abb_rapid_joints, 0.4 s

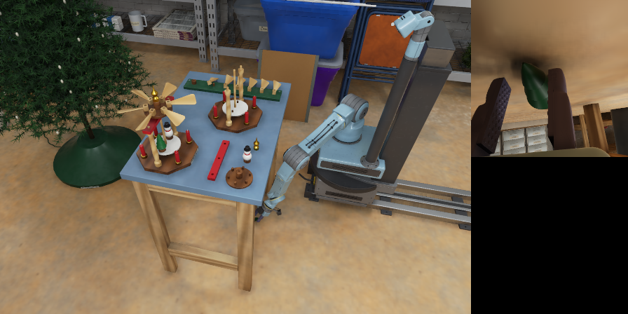R joints -56 99 -12 82 8 -36 33, 441 378 22, 41 33 -85, -62 79 1, 36. Torso joints 90. Base. Camera 261 1422 1580, 20 -68 -71, -96 -27 -2
MoveAbsJ [-55.9,98.7,-12.1,82.2,7.9,-35.7,33.1], vmax, fine, tool0;
g_MoveTo 36.0;
Set_torso [90.3];
Set_base [0.0,0.0,0.0];

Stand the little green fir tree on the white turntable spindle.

MoveAbsJ [-55.6,99.4,-12.1,80.5,7.5,-34.6,32.9], vmax, fine, tool0;
Set_base [-0.2,0.0,0.0];
